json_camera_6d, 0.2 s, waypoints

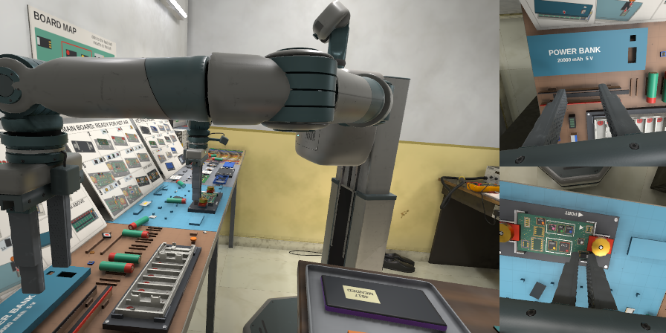R -181 101 935, -7 97 21, -4 21 -98, 13. L -294 152 402, -7 97 21, -4 -22 98, 50. Base. Camera 352, 7 -97 -21
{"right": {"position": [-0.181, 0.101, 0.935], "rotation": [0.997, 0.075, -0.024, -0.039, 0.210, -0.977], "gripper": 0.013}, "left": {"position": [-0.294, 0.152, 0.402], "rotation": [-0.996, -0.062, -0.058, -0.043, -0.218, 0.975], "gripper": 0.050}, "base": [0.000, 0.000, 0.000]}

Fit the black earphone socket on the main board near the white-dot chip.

{"right": {"position": [-0.180, 0.103, 0.936], "rotation": [0.996, 0.082, -0.022, -0.039, 0.207, -0.977], "gripper": 0.000}, "left": {"position": [-0.294, 0.152, 0.403], "rotation": [-0.996, -0.062, -0.058, -0.043, -0.217, 0.975], "gripper": 0.050}, "base": [0.000, 0.000, 0.000]}
